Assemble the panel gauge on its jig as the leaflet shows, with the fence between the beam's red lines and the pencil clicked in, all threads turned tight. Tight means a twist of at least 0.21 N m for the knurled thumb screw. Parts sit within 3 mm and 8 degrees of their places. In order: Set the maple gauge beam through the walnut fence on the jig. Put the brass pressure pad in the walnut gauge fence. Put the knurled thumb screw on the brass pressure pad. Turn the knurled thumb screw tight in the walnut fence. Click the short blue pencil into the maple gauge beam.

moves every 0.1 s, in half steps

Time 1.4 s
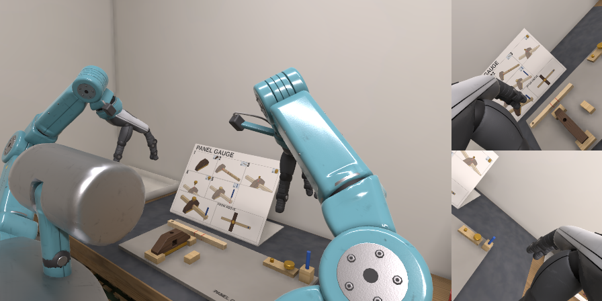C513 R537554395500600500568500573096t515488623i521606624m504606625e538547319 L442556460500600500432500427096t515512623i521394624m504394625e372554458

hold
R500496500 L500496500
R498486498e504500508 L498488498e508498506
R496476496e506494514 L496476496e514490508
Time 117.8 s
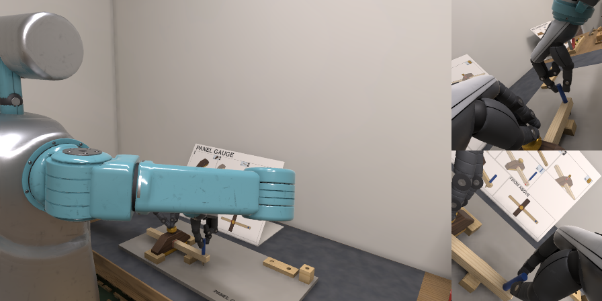C513 R490614459503600503561496579003t516533624i516558626m506544568e521549384 L463610477536589472407532483000t514458623i522449625m504451625e355568511

Rt500494500i499507500m500500501 L498484500i500502500m500499501
R500488500t500489500i499511500m500500502 L494468500t500506500i501494501m500492501
R500474500t500492500i499510500m500500502 L486460500t500520501i502481502m499478503
R498464498t500496500m500500502 L474456499t500528501i500473500m500468501
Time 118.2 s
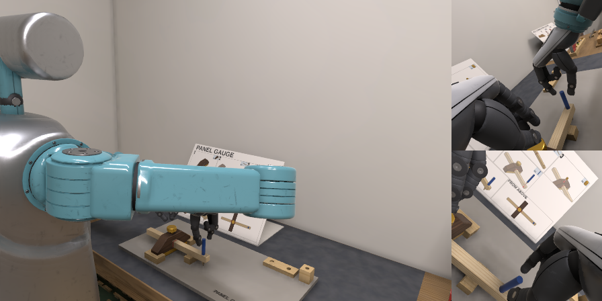C513 R490611459503600503561496579016t515525624i515567626m507544570e521547383 L461604477536589472407532482006t514464624i523444627m504443626e353565512

R498460494t500501500i500501500m500500502 L462458499t500525500i500476499m500477499e466466509
R501456482498500502500t500496500i500505500m500500502 L456456501t501514500i498484498m501487498
R501452470496500502500t500490500i500511500m500500502 L456458501t501506500
R499452460496500502500t500487500i500513500m500500502e507468464 L462466499
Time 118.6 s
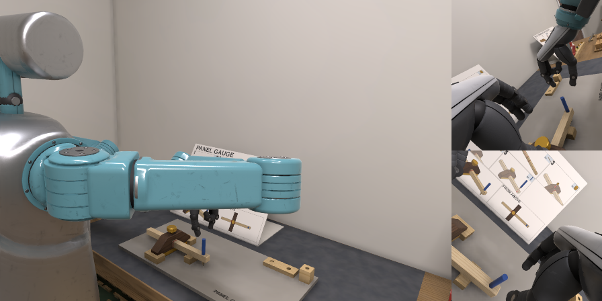C513 R490600454502600502561497579026t515519624i515576626m507544572e522542379 L451594477536589472407532482054t515488624i522419626m504419625e345558514

R499454458496500502500e507468460 L470472499m500499500
R499462462m500500502e503476466 L484484499
R501472472498500502500
R501484484498500502500
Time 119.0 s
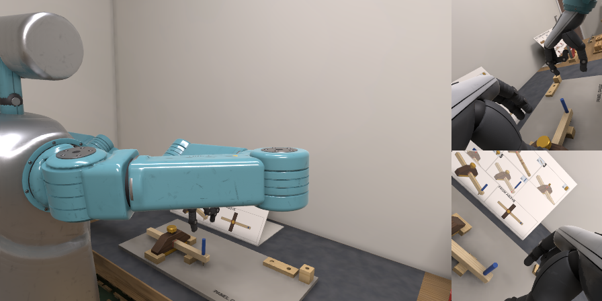C513 R490593447500600501561499579036t515512624i515582626m507544574e523537372 L448591477536589472407532482055t515488625i521419626m504418625e341555514

hold
hold
hold
hold
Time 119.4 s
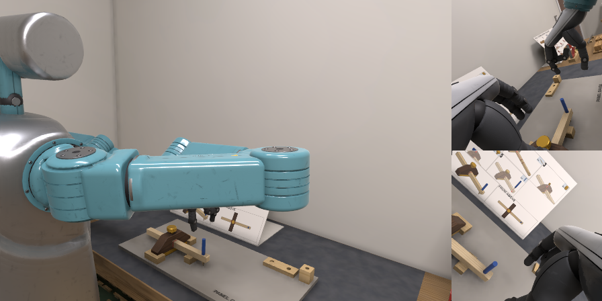C513 R489593446500600500561500579036t515512624i515582626m507544574e523537371 L448591477536589472407532482055t515488625i521419626m504418625e341555514

hold
hold
hold
hold
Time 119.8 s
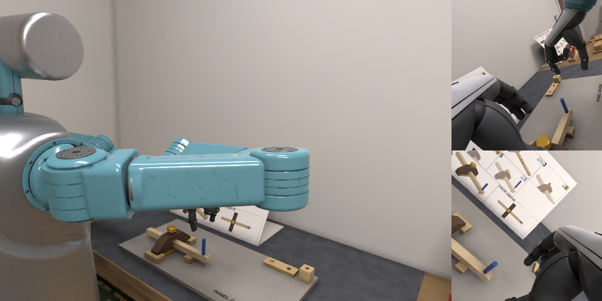C513 R489593446500600500561500579036t515512624i515582626m507544574e523537371 L448591477536589472407532482055t515488625i521419626m504418625e341555514

done
